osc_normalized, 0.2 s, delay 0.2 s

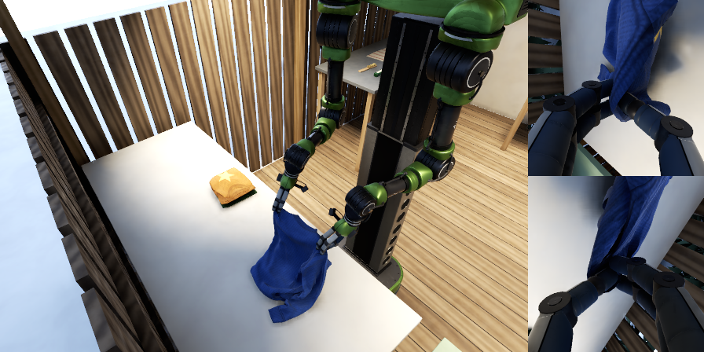R 465 -110 180, 64 16 -75, 57 56 60, 0, tips 0 -6 145, 12 2 147, -12 6 147. L 467 144 178, 70 -20 -68, -69 5 -72, 0, tips 0 6 146, 12 -6 148, -12 -5 147. Base. Camera 1004 590 1134, -43 -62 -66, -79 61 -5

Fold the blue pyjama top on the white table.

[0.100, 0.006, 0.149, -0.096, -0.066, 0.137, 1.00, 0.000, 0.000, 0.000, 0.000, 0.000, 0.000, 0.000, 0.000, 0.000, 0.093, 0.001, 0.147, -0.033, -0.064, -0.026, 1.00, 0.000, 0.000, 0.000, 0.000, 0.000, 0.000, 0.000, 0.000, 0.000, 0.000, 0.000, 0.000]
